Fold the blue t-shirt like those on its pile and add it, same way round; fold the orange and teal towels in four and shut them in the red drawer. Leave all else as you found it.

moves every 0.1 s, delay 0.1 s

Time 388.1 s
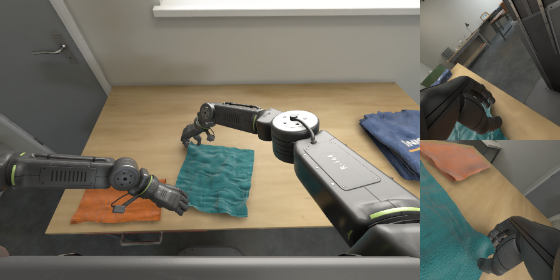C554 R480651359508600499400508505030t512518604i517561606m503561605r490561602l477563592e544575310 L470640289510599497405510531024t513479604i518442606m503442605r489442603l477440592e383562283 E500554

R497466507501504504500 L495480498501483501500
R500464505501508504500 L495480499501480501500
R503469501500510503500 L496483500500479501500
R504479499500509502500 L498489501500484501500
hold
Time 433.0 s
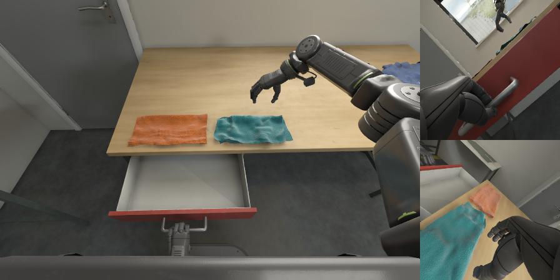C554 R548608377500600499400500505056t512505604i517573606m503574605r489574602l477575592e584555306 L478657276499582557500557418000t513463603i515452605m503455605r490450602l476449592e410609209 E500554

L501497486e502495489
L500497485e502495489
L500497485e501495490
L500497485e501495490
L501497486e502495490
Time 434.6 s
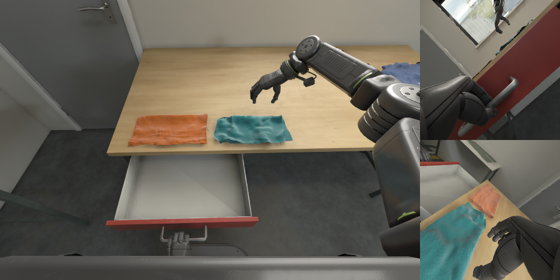C554 R548608378500600499400500505056t512505604i517573606m503574605r489574602l477575592e584555307 L478658270498582557499557418000t513463603i515453605m503455605r490451602l476449592e411606204 E500554

L500500499500500500500
hold
L500499499
Lm501507497r500503499l501504499
hold
L500500499500500500500
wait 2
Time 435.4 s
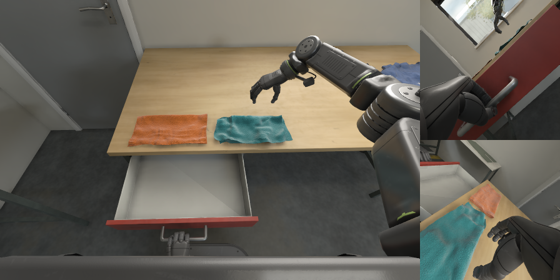C554 R548608378500600499400500505056t512505604i517573606m503574605r489574602l477575592e584555307 L478658271498582557498557418000t513462602i515454604m503458604r490453601l476449592e411607205 E500554

Lt504474483i501516492
Lt504473482m501505497
Lt501487493i501508497m500502499r500501500l501502500
Lt500502500i500498501m499500500r500499500l500501500
Lt499503500i499497501m500499500l500499500
Lt500503500i499497501m500498500r500498500l500498500
Lt500503500i499497500m500497500r500497500
Li499497500m500497500r500497500l500497500
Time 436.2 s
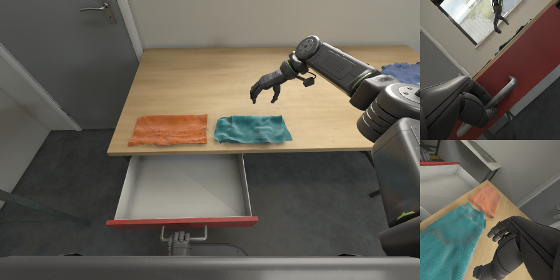C554 R548608378500600499400500505056t512505604i517573606m503574605r489574602l477575592e584555308 L478658271498582557498557418000t513465602i516452605m503457604r490452602l476447592e411607205 E500554

Lt500510501i499492499m500488500r500491500l500494500
Lt500516502i500486500m500483500r500491500l500492500
Lt500516502i501487501m500486501r500487501l501491500
Li502492500m500490501r500492501l500492499
Li502498500m500496501
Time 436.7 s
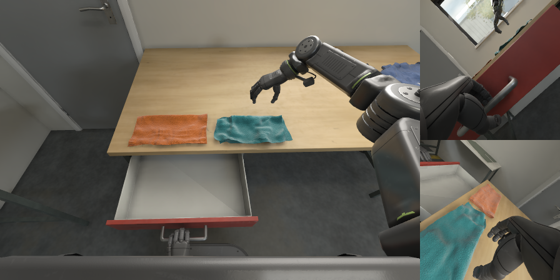C554 R548608378500600499400500505056t512505604i517573606m503574605r489574602l477575592e583555308 L478658271498582557498557418027t513479604i516438606m503441605r490441602l477439592e411607205 E500554

Lt500502500l500498500
hold
hold
Lt500501500
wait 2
L500499499501499499500e502499496
L500499499501499498500e506497489
Le510494483
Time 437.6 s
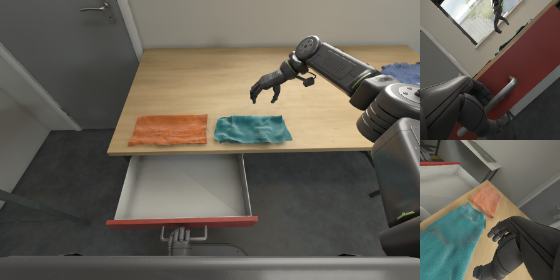C554 R548608378500600499400500505056t512505604i517573606m503574605r489574602l477575592e584555308 L478658271498582557499557418036t513485604i518436605m503437605r490436603l477434592e411607205 E500554

L499492494500499498500
R499499499 L499482486500499498500
R499499500501499500500 L499467483501499498500e486489495
R498499500 L499455485501499498500e478492507
L500447493500500498500e481491503
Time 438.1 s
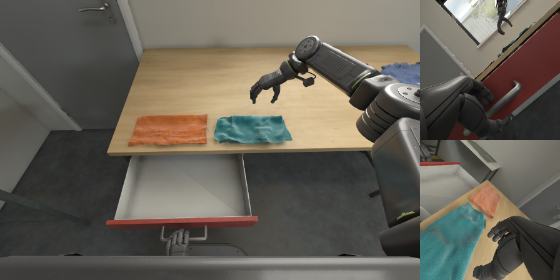C554 R548608378500600500400500505056t512505604i517573606m503574605r489574602l477575592e583556308 L478654268500582558501558418036t513485604i518436605m503437605r490436603l477434592e412603199 E500554

R498500499 L501445503e491488491
R498500499 L507451518499501499500e506494487
R498500499 L515462531498501500500
L521474543497501500500
R498501499 L525483549496501500500
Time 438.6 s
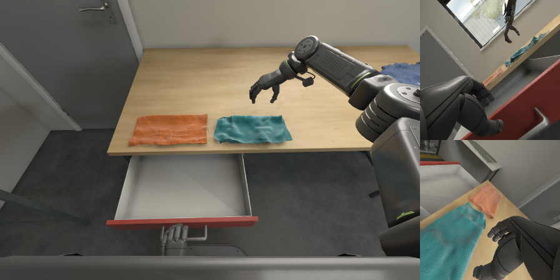C554 R547608378500600500400500505056t512505604i517573606m503574605r489574602l477575592e583556308 L480634271501583556502556417036t513485604i518436605m503437605r490436603l477434592e410601197 E500554

R498501499 L527488551496501499500
R498501499 L528490551496501499500
R498500499 L528490550495504500500e544532534
R498500499 L526489549493509501500e533531547
R498500499500499499500 L520490537494510501500e519524545
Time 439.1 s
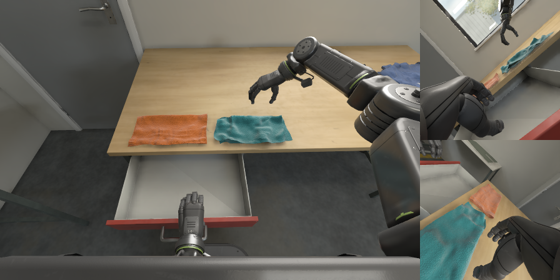C554 R547609378500600500400500505056t512505604i517573606m503574605r489574602l477575592e583556308 L490629290502586551501551414036t513485604i518436605m503437605r490436603l477434592e428612204 E500554

L512492522496508500500
hold
R499498498500500500500 L501498502499502500500
hold
hold
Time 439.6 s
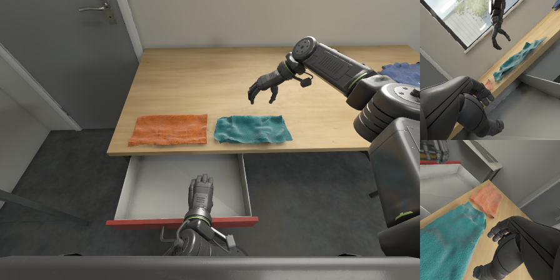C554 R546609378500600500400500504056t512505604i517573606m503574605r489574602l477575592e582556308 L496627300505589546492546411036t513485604i518436605m503437605r490436603l477434592e432618215 E500554

R499500499
hold
hold
hold
R498499498 L500500498
hold
